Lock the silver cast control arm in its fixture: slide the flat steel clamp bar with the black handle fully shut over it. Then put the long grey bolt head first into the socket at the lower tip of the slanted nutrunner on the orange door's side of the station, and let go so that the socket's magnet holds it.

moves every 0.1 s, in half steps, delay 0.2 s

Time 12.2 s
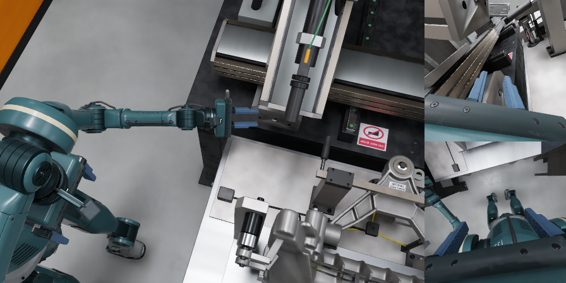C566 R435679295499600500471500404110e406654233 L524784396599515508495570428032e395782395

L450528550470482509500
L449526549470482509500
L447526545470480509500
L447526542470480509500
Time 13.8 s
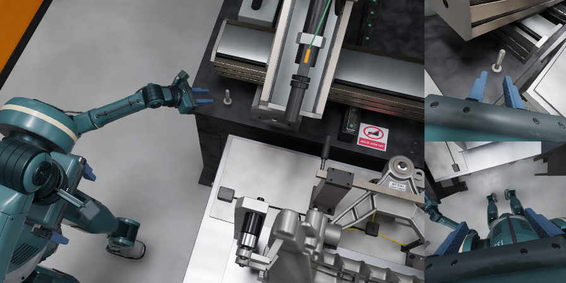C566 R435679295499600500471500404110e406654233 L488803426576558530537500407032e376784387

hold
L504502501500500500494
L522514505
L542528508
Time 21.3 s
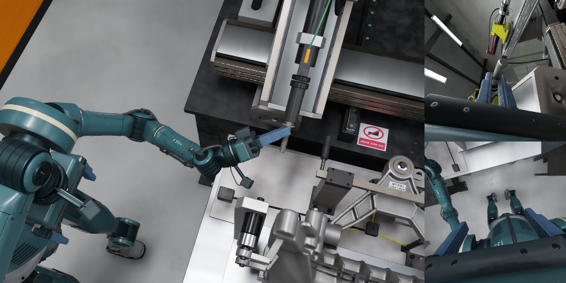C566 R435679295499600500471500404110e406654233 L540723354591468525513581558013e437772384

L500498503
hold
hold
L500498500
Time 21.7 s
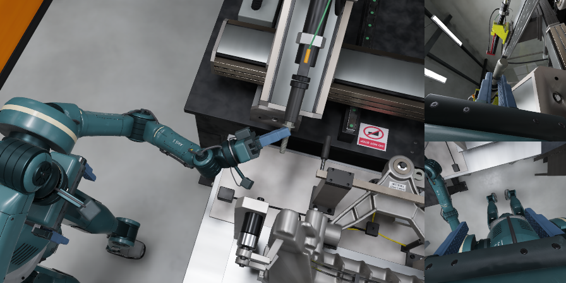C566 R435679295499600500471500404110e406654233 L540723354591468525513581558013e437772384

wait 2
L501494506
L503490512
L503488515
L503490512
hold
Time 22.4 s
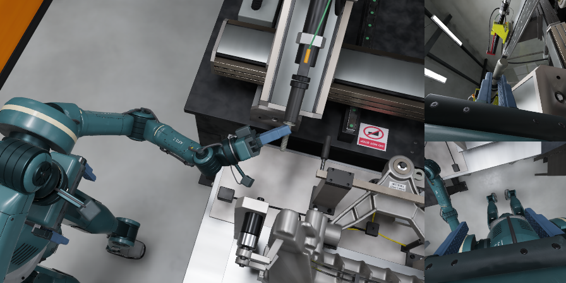C566 R435679295499600500471500404110e406654233 L540721356591468524513581558013e437771385

hold
hold
L503492510500500497515
L503492510500498497509
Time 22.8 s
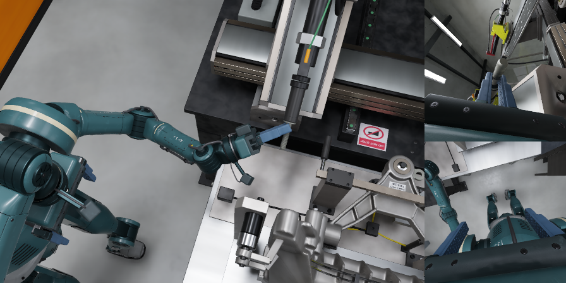C566 R435679295499600500471500404110e406654233 L540721356592469524513581557013e437771385

hold
L503494512500498500500
hold
L501492511496498499500
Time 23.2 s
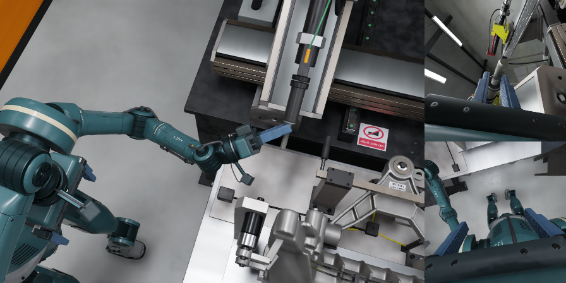C566 R435679295499600500471500404110e406654233 L541721356592468523513581557022e437771385

L501494511490496500500
L501494511492496501500
hold
hold
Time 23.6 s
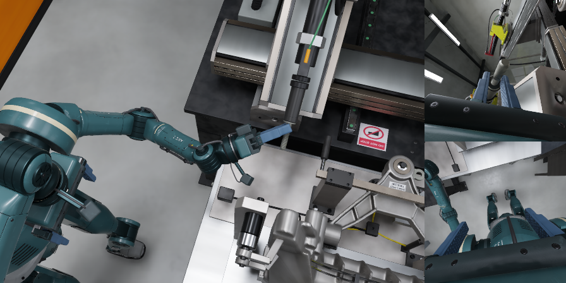C566 R435679295499600500471500404110e406654233 L541721355592471525512583554022e438771384

L498500503
L497508495
L498510493
L499506494
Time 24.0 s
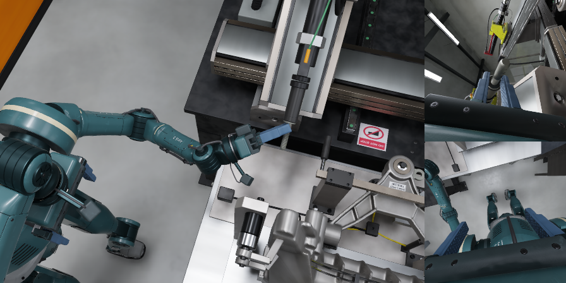C566 R435679295499600500471500404110e406654233 L540721355592470525512584554022e438771384

hold
hold
L500502500500500500533
L500502497
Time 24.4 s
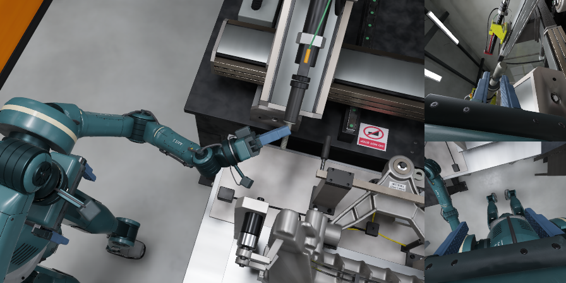C566 R435679295499600500471500404110e406654233 L540722355592470526512584554022e437772383

L499504494
L495504493
L481506495
L465508496
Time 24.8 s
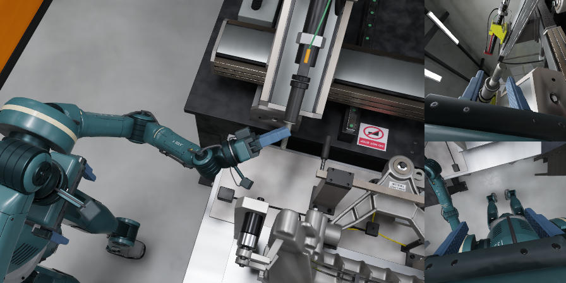C566 R435679295499600500471500404110e406654233 L540723354592470526512584554053e437772382

L454510497
L447510496
L441512494e464514520
L435514495
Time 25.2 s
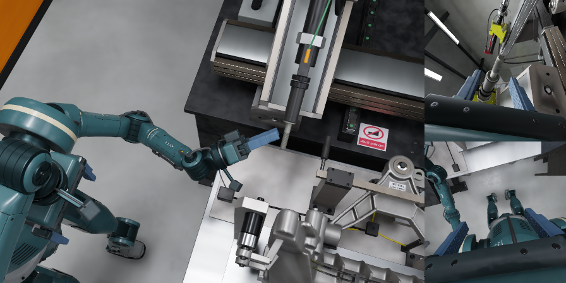C566 R435679295499600500471500404110e406654233 L530725353592471526512584553055e431776385

L428516494
L428516491
L454510494
L484504498
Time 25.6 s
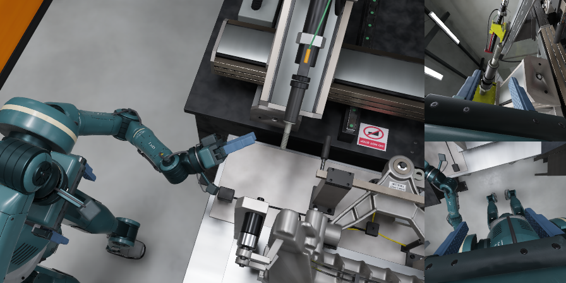C566 R435679295499600500471500404110e406654233 L515728352592471526512584553055e422779389

L500500500
hold
hold
L500500500
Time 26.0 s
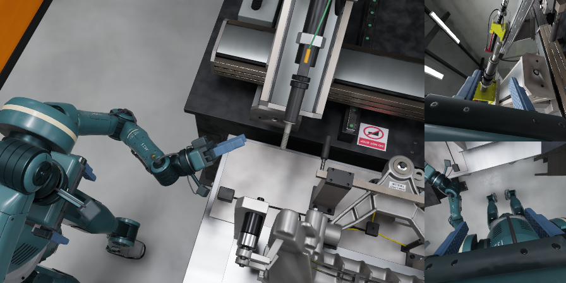C566 R435679295499600500471500404110e406654233 L513729351592471526512584553055e420779389

hold
hold
hold
hold
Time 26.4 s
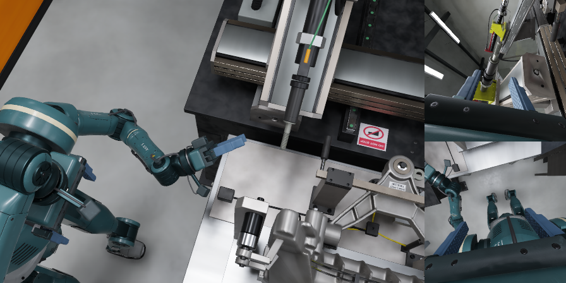C566 R435679295499600500471500404110e406654233 L513729351592471526512584553055e420779389

hold
hold
hold
hold
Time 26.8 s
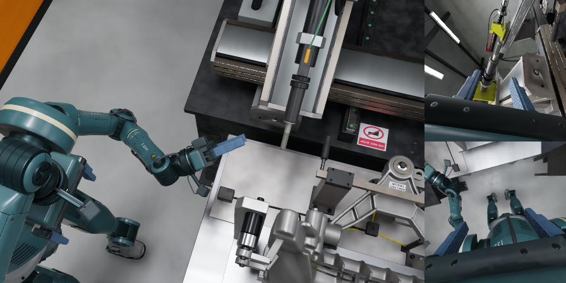C566 R435679295499600500471500404110e406654233 L513729351592471526512584553055e420780389

done
